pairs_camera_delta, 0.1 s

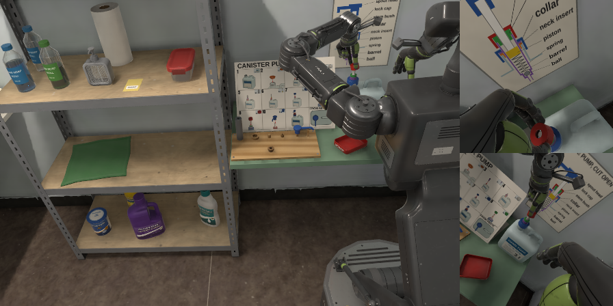R 569 -243 1233, 8 76 65, -4 -64 76, 96, tips 15 -12 123, 21 106 124, 4 106 125, -13 107 122, -28 104 102. L 501 -359 1515, 29 83 48, -7 52 -85, 25, tips 16 -25 124, 25 -65 125, 6 -66 125, -10 -43 56, -22 -41 51. Base. Camera 1742, -9 -76 -65

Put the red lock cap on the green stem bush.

R: position x=+0 y=+0 z=+0 thumb thumb_x=+0 thumb_y=+0 thumb_z=+0 | L: position x=+3 y=+2 z=+0 rotation rx=+0.4 ry=-0.4 rz=+0.4 grip=-15 thumb thumb_x=+2 thumb_y=-20 thumb_z=-5 index index_x=-2 index_y=+10 index_z=-3 middle middle_x=+0 middle_y=+9 middle_z=-3 ring ring_x=+0 ring_y=+0 ring_z=+0 little little_x=+0 little_y=+0 little_z=+0
